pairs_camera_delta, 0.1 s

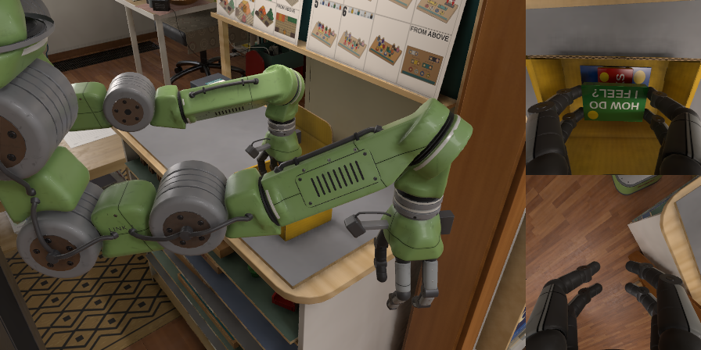R 202 165 697, 2 83 56, -8 -56 83, 35, tips 19 -26 147, 18 26 146, -18 25 146, -18 -26 146. L 44 26 1107, 2 83 56, -54 -46 70, 84, tips 18 52 147, 18 -49 147, -18 -49 147, -18 51 146. Base. Camera 718, -2 -83 -56

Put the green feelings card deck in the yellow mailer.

R: position x=+0 y=+0 z=+0 grip=+1 index index_x=+0 index_y=+0 index_z=+0 middle middle_x=+0 middle_y=+0 middle_z=+0 ring ring_x=+0 ring_y=+0 ring_z=+0 | L: position x=+0 y=+13 z=+10 rotation rx=-0.1 ry=+0.2 rz=-0.3 grip=-15 thumb thumb_x=+0 thumb_y=-12 thumb_z=+0 index index_x=+0 index_y=+25 index_z=-2 middle middle_x=+0 middle_y=+25 middle_z=-2 ring ring_x=+0 ring_y=-28 ring_z=-2
